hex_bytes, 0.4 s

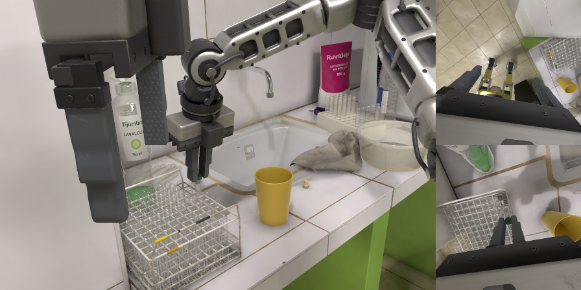R -52 316 634, -12 98 15, 80 0 60, 14. L -66 117 260, 0 100 0, 9 0 100, 110. Camera 447, -2 38 92, 100 5 0

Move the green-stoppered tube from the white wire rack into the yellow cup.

8A58094C4800800800FF2800800800800800800000
